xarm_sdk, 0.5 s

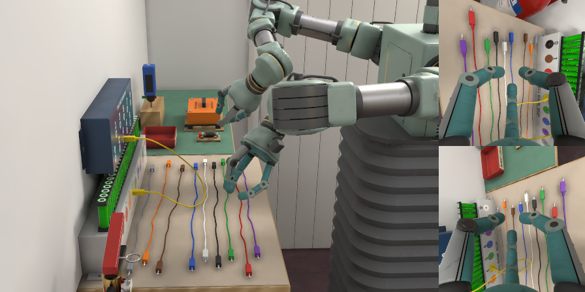R 505 -192 174, 51 -48 -72, -51 51 -70, 27, tips 0 -21 147, 19 11 146, -19 11 146. L 493 164 127, 56 40 -72, 57 44 69, 27, tips 0 21 147, 19 -11 146, -18 -10 147. Base. Camera 549 1194 635, -2 -93 -37, -100 2 0
right.set_servo_cartesian([504.9, -192.4, 174.2, -135.9, 1.0, -134.1])
right.set_gripper_position(163)
right.move_thumb(0.0, -21.4, 146.7)
right.move_index(18.7, 11.0, 146.5)
right.move_middle(-18.8, 10.9, 146.3)
left.set_servo_cartesian([493.5, 163.6, 127.2, 136.3, 1.0, 126.7])
left.set_gripper_position(159)
left.move_thumb(0.0, 21.1, 146.8)
left.move_index(18.7, -10.9, 146.4)
left.move_middle(-18.4, -10.3, 146.5)
base.move(0.0, 0.0, 0.0)

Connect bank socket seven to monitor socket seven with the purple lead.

right.set_servo_cartesian([437.9, -269.7, 86.5, -137.9, 0.1, -154.7])
right.set_gripper_position(162)
right.move_thumb(0.0, -21.7, 146.7)
right.move_index(18.8, 11.1, 146.4)
right.move_middle(-18.9, 10.9, 146.2)
left.set_servo_cartesian([434.0, 212.7, 82.3, 138.1, -0.1, 143.8])
left.set_gripper_position(163)
left.move_thumb(0.0, 21.2, 146.8)
left.move_index(18.0, -10.4, 146.7)
left.move_middle(-18.6, -10.4, 146.6)
base.move(0.1, 0.0, 0.0)
